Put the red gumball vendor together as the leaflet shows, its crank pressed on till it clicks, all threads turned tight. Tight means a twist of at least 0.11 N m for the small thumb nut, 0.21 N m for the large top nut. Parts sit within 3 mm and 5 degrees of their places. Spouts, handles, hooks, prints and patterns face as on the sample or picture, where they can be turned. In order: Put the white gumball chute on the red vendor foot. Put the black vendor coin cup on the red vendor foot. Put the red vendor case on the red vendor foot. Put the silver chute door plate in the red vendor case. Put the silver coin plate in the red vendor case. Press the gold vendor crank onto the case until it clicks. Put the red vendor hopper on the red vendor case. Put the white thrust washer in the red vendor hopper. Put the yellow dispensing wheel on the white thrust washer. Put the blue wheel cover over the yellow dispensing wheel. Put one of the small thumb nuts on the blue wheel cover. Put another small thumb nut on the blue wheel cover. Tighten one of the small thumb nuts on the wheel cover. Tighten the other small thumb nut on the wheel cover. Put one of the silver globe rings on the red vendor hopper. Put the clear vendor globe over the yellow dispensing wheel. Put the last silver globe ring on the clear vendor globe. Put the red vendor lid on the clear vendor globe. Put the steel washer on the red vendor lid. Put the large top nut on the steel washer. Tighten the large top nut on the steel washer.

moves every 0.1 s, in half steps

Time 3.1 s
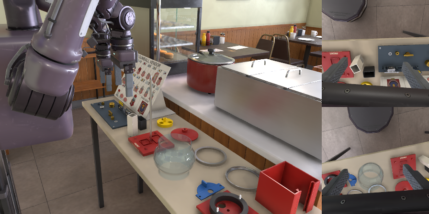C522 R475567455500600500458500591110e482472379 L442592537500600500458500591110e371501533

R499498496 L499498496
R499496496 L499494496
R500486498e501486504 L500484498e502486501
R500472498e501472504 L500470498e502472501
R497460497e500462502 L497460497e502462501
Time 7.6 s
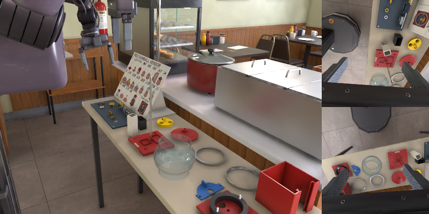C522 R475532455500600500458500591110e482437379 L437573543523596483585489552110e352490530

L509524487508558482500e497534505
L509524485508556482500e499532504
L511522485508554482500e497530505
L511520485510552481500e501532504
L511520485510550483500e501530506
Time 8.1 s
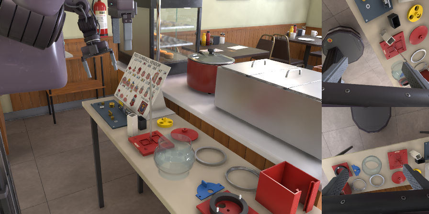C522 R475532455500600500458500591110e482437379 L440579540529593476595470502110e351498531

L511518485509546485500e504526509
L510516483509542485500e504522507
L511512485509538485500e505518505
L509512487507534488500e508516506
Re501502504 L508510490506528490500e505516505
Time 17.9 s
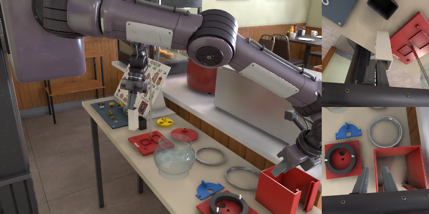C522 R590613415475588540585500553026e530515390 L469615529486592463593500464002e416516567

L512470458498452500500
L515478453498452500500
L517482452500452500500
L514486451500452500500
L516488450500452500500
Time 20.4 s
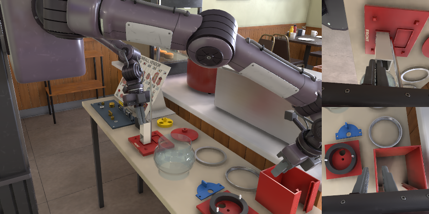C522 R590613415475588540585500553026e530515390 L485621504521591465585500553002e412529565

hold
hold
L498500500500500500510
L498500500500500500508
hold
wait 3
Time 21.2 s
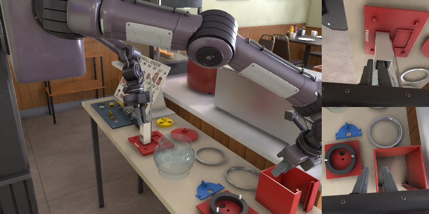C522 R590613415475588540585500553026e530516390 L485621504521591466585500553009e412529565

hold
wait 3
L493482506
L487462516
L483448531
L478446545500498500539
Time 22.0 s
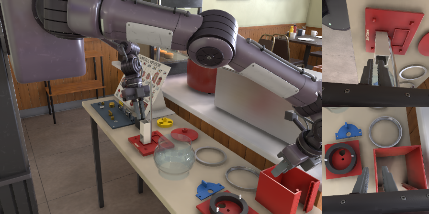C522 R590613415475588540585500553026e530516390 L484615507521591466585500553009e408525567

L480474565
L480512584500498500500e465484507
L486538590e476492504
L489548587500496500500e484502500
L488552583e491508498
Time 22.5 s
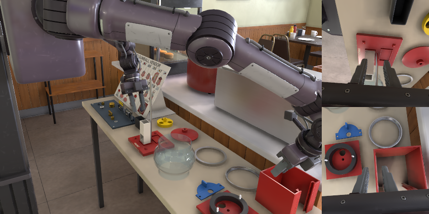C522 R590613415475588540585500553026e530516390 L480618529522591466584500555039e399521569

L488552582500498500500e501508498
L487550580500498500500
L488544575500496500500
L491534560
L492520541
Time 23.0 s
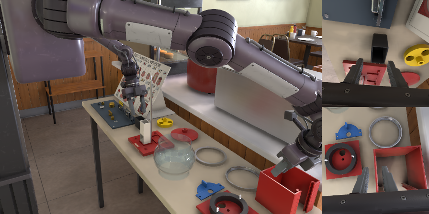C522 R590613416475588540585500553026e530516390 L477631549523591466582501557048e399524568

L495508520
L497500505
hold
hold
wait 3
L500498498
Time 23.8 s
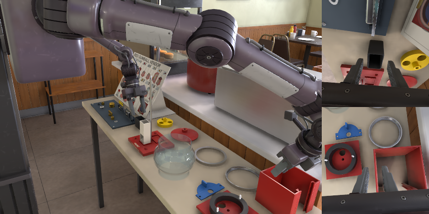C522 R590613415475588540585500553026e530516390 L477632552523591466582500557048e399524568

hold
hold
hold
L498520499
L497542497500500498500
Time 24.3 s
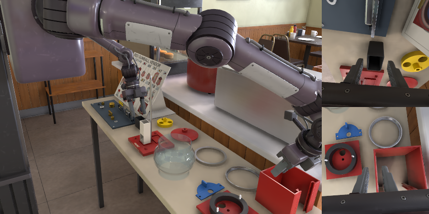C522 R590613415475588540585500553026e530515390 L477635552523591466582500557048e400525568

L497542497
L498530500
L498516500
hold
L498498499502500500500
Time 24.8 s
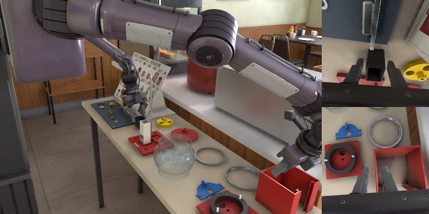C522 R590613415475588540585500553026e530515390 L477641552524591466582500557048e402529567

L496498501502500500460
L498498500500500500460
L498500499500500500460
hold
hold
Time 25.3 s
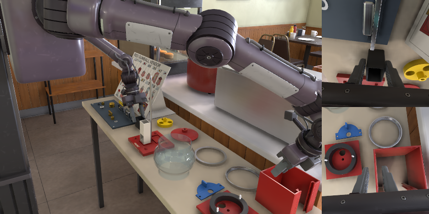C522 R590613415475588540585500553026e530516390 L477641552524591467582499557035e402529567

L498498500500500500461
hold
hold
hold
L500476498
L502452493
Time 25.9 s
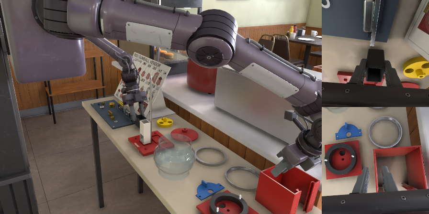C522 R590613416475588540585500553026e530516390 L477637552524591467582499557035e402528567

L515436478500502500500
L530432457500504500500e516476506
L547442441
L558460429498504500500
L561476423498504500500
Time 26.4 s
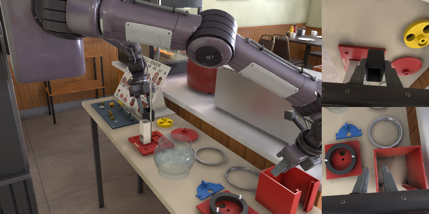C522 R590613415475588540585500553026e530516390 L489623537522591466584500554035e406523568

L558488421
L544514423500502498500
L528538431500504498500
L510546452e540526479
L501538473
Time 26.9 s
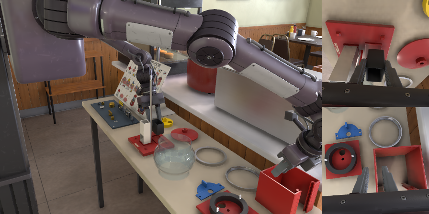C522 R590613415475588540585500553026e530515390 L498630520522591465585500553035e419530563

L497520488
L495506497
hold
hold
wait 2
L497500495500500502500
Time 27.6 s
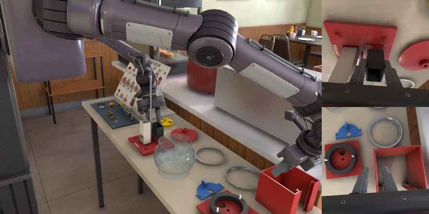C522 R590613415475588540585500553026e530515390 L498632519522591465585500553035e420531562

L495504489
L496506491
L497508497
L498508500
L496508501
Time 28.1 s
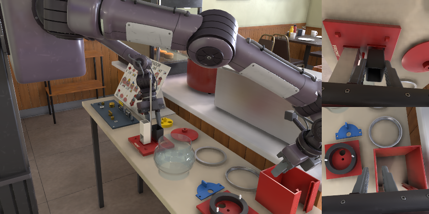C522 R590613415475588540585500553026e530515390 L498634517521591466585500553035e421532561

L496508501
L498508500
L498508500
L498506500
L498504500
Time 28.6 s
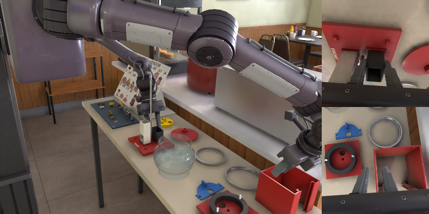C522 R590613415475588540585500553026e530515390 L498637517521591466585500553035e422534560

hold
hold
L496500501500498500510
L496500501500498500506
hold
hold
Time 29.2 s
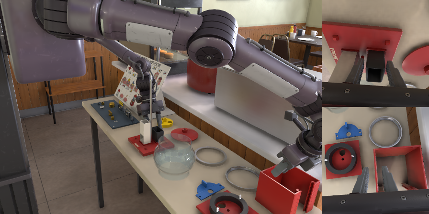C522 R590613415475588540585500553026e530515390 L498637517522591466585500553041e421534560

hold
hold
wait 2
R491514504500502500500
R488532509
R489546507
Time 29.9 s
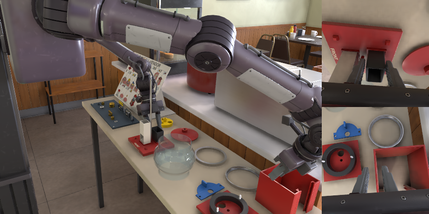C522 R589618416475588540585500553026e530518391 L498637517522591466585500553041e421534560

R495550503
R496542501
R494528501
R492512500
hold
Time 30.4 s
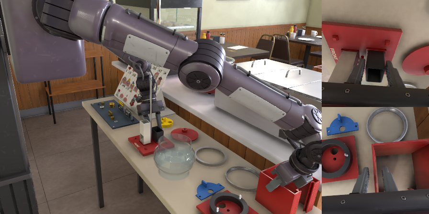C522 R589627417475588540585500553026e527531396 L498637517522591466585500553041e421534560

hold
R494496501500500500475
hold
hold
R494494500
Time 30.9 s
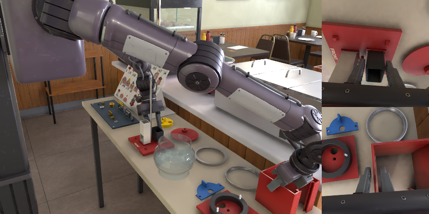C522 R590627417475588540585500553010e526532397 L498637517522591466585500553041e421534560

hold
hold
hold
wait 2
R494472501500504500500 L493480506
R491450504500506500500 L489462513502502500500
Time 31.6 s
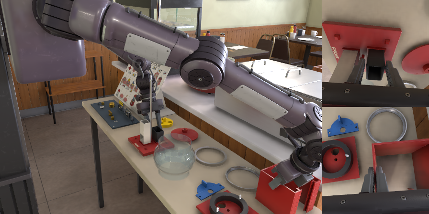C522 R590624417475588540586501551004e527529396 L498634518521592466585500553041e421533561

R478434520501512498500 L485448520505506497500
R459424535501520498500 L481442523506510492505
R449420550501522498500 L475444533517520485500
R439426561502524500500 L466456544531534478500
R435432568502526500500 L462472553539542474500
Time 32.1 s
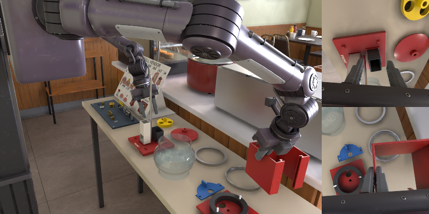C522 R578606429484589543595501532004e526508372 L491621527528593478592480533046e410524567

R435436570504526499500 L457488558541544475500e446470514
R435438570504526499500 L453500559544546476500e445474510
R435442568502526500500 L453506559545546480500
R435442568502526500500 L453508559545544482500
R435444568502526500500 L453510558547542484500
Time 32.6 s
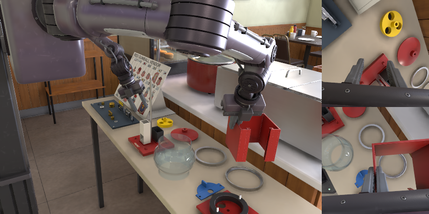C522 R561591447497589546600501506004e519505359 L479622544542591502589459479046e393518570

R435444568501526498500 L453512558548542488500
R433446569501524498500 L453510558549542490500
R435446568502524500500 L453510558552542493500
R435446568502526500500 L452510556554540494500
R434446566501526498500 L454508555553538497500
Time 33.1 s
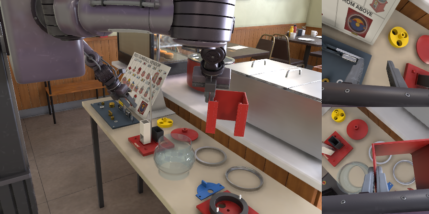C522 R543577467509589546598500480004e521503362 L467625560554580525568476431046e378516567

R434448566501526498500 L456504555553536499500
R434448566502526500500e530476571 L464500544545528499500
R434448566500526500500e531466587 L473498532533520500500
R436448566500528498500e528464600 L486496518518512499500
R434450564501528498500e520462609
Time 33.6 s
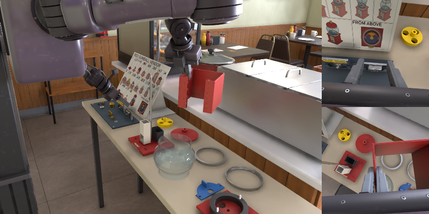C522 R525563485521589541589500455004e529495383 L459625569560571537552500415046e373516566

R432450565502526500500e507452616 L500498498502500500500e500506498
R434450564502526500500e490426620
R434450564500526498500e468402624
R431450563499526496500e444394622
R431452563501526496500e425400612
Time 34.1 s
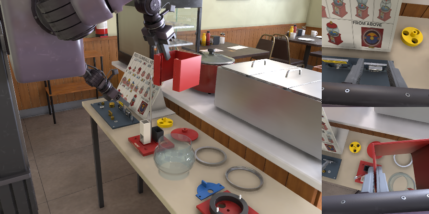C522 R507551505531588535575500434004e523474415 L459625569560571537552500415046e373517566

R433454562501526496500e408408602
R433456562500526498500e394420595
R431462563500526498500e388440588
R440492555501524498500e410480583
R453530543501520498500e439516577
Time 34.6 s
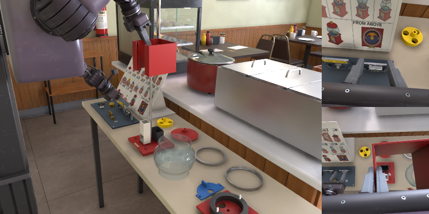C522 R489545522539588527556500417004e497456441 L459625569560571537552500415046e373517566

R475566523500512498500e471538565
R493592506e492548550
R500604494e508560541
R500604492e510566539
R499602494e512576538
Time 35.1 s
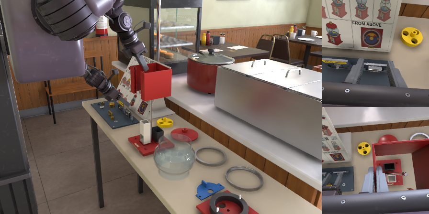C522 R488572525540588526553501415004e495470454 L460625569560571537552500415046e373517566

R497602495e517588533
R497602495e521602526
R499604494e516606521
R500600494e511602512
R500592494e511606503 Le500502500
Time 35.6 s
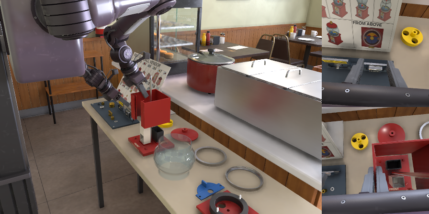C522 R487601525540588526554500416004e500497460 L460625569560571537552500415046e373517566

R500576492e510592498
R498560492e503572495
R499534494e501544496
R499510496e496516501
Re497502503
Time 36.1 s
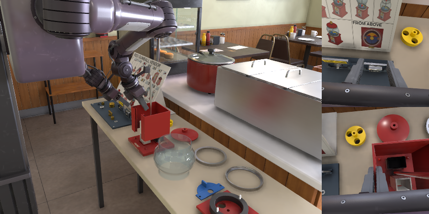C522 R487613525540588526553500415004e502513459 L459625569560571537552500415046e373517565

hold
hold
R499496494498502500500
hold
L501496496
hold
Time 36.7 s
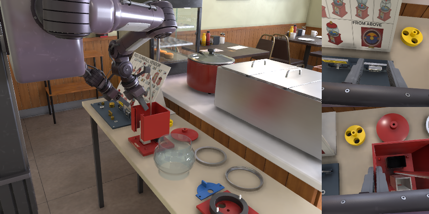C522 R487613524540588525553500415004e502513459 L460625569560571537552500415046e373517565

hold
R500498492498498499500 L499498496
R501500489497496497500e507510494
R502504491e508518492
R500506494500500498500e503518495
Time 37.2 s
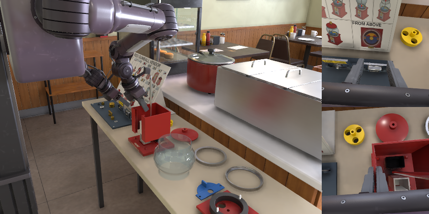C522 R488614523540588525554499416004e503516457 L460625569560571537552500415046e373517566

R499506496e500514498
R499506496e498508500
R497508497e496510501
R497508497e500514498
R499506496e498516499
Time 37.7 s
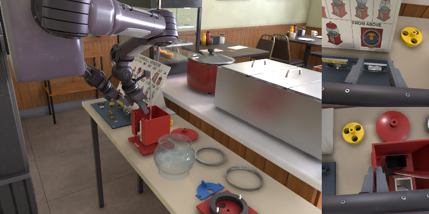C522 R488617523540588525554500416004e503519456 L460625569560571537552500415046e373517566

R501506496e499518496
R499506496e498512499
R499506496e495504503
R497506497
R497506497
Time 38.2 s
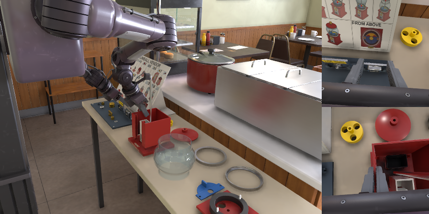C522 R488620523540588525554500416004e503522456 L460625569560571537552500415046e373517566

R499506496
R501506496e499514496
R499506496e500522492
R499506496e499520494
R499504496e498510499
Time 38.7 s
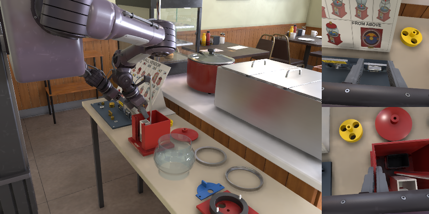C522 R488622523540588525554500416004e503527454 L460625569560571537552500415046e373517566

Re498502500
hold
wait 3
R499494494
hold
hold
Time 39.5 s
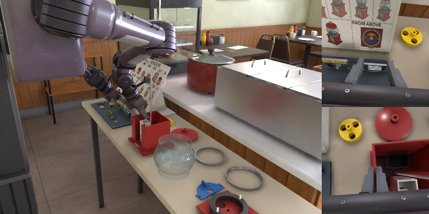C522 R488623523540588525554500416004e503527454 L460625569560571537552500415046e373517566

R499498494500500500514
hold
hold
hold
hold
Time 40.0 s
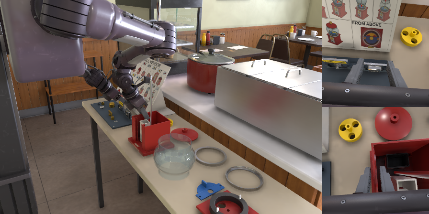C522 R488623523540588526554500416018e503527454 L460625569560571537552500415046e373517566

hold
hold
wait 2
L501518496
L501538496
L499548496
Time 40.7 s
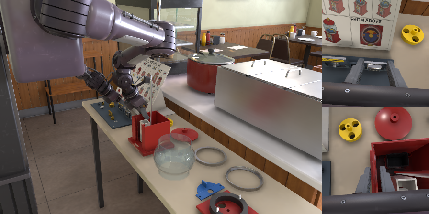C522 R488623523540588525554500416018e503527454 L460629569560571537552500415046e376520566

L500550498
L500540498
L499526496
L497512497500498500500
hold
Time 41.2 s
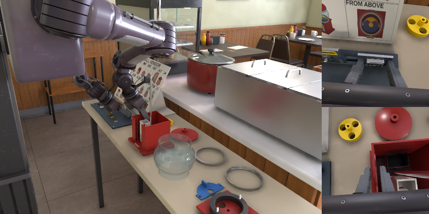C522 R488623523540588525554500416018e503527454 L460639568560571537553500415046e382526566

L500496498500500500500
L500496498500500500460
L500498500500500500460
L500498498500500500460
hold
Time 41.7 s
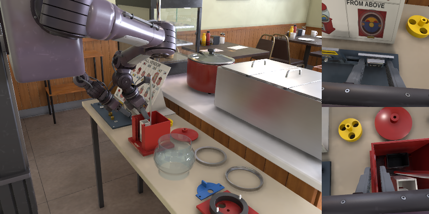C522 R488623523540588525554500416018e503527454 L460639569560571537553500415036e382526566

L500498498500500500464
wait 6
L498498499
hold
hold
hold
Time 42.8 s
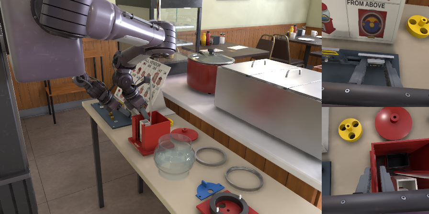C522 R488623523540588525554500416018e503527454 L460639569560571537553500415035e382526566

R492478494 L499478496
R484454487500500502500 L501456496
R479436481504508507500 L505432486
R474428472507516513500e522472490 L510418473
R476430456513524519500e531454484 L520420449
